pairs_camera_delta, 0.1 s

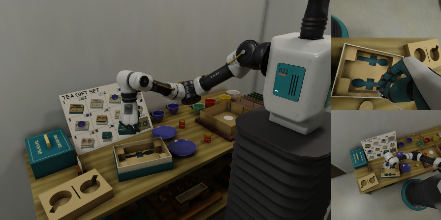R -123 82 995, 10 62 78, -9 79 -61, 0, tips 15 42 124, 24 53 125, 7 54 125, -10 43 56, -22 42 51. Base. Camera 673, -3 -90 -43

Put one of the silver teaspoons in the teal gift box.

position x=+13 y=+7 z=+13 rotation rx=+0.1 ry=-7.9 rz=-5.5 thumb thumb_x=+3 thumb_y=+16 thumb_z=-6 index index_x=-3 index_y=-9 index_z=-4 middle middle_x=-1 middle_y=-7 middle_z=-3 ring ring_x=+0 ring_y=-1 ring_z=+0 little little_x=+0 little_y=+0 little_z=+0 | base forward=+0 left=+0 turn_left=+0.0
